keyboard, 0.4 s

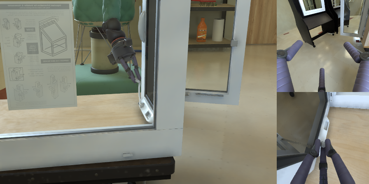R -7 377 1239, 41 71 -57, -65 -21 -73, 15. L 228 139 2135, 51 7 -86, -81 -29 -51, 102. Camera 772, 0 33 94, 100 -1 0

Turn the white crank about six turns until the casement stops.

R> a31 f30 w30 x14
